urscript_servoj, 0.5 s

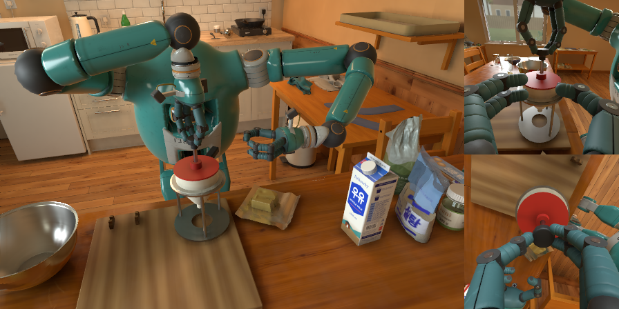R joints 127 47 -66 104 110 -100 -116, 421 -18 285, 1 0 -100, -91 -41 -1, 22, tips 0 -19 145, 12 19 146, -12 21 146. L joints 99 92 -95 117 24 50 141, 423 109 250, -2 -100 1, -100 2 -2, 34, tips 0 27 130, 12 -25 131, -12 -25 131. Torso joints 388. Base. Camera 1076 -58 609, -85 17 -50, 21 98 -3
servoj([2.2230, 0.8188, -1.1460, 1.8075, 1.9142, -1.7538, -2.0199]) # right
rq_move(210) # right
set_thumb([0.000, -0.019, 0.145]) # right
set_index([0.012, 0.019, 0.146]) # right
set_middle([-0.012, 0.021, 0.146]) # right
servoj([1.7236, 1.5990, -1.6546, 2.0503, 0.4264, 0.8704, 2.4569]) # left
rq_move(185) # left
set_thumb([0.000, 0.027, 0.130]) # left
set_index([0.012, -0.025, 0.131]) # left
set_middle([-0.012, -0.025, 0.131]) # left
set_torso([0.388])
set_base([0.000, 0.000, 0.0000])

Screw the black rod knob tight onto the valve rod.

servoj([2.3118, 0.8474, -1.2822, 1.8102, 1.9725, -1.6540, -0.9520]) # right
rq_move(240) # right
set_thumb([0.000, 0.007, 0.133]) # right
set_index([0.012, 0.000, 0.139]) # right
set_middle([-0.012, -0.001, 0.138]) # right
servoj([1.7263, 1.6004, -1.6539, 2.0492, 0.4258, 0.8717, 2.4600]) # left
set_thumb([0.000, 0.026, 0.130]) # left
set_torso([0.387])
set_base([0.000, 0.000, 0.0003])
